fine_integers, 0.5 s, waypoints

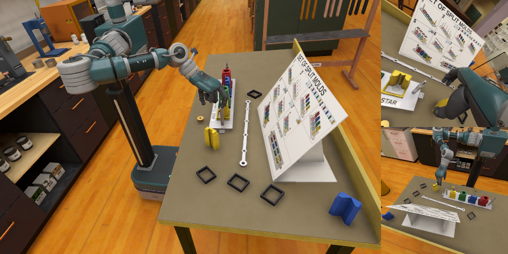R 528 -314 1012, 4 0 -100, 98 -19 3, 63, tips 15 8 125, 24 85 125, 6 86 126, -10 40 66, -21 39 60. Base. Camera 674 -1013 1481, -27 73 -62, 96 23 -14
52808,-31357,101237,24051,19881,441,6266,1497,797,12462,2373,8541,12541,647,8584,12551,-995,4050,6582,-2115,3877,5980,0,0,0

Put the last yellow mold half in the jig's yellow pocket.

52683,-38712,96426,27254,15630,-38,6248,1500,819,12463,2371,8548,12538,644,8642,12553,-999,4029,6514,-2087,3870,5986,1,-12,0
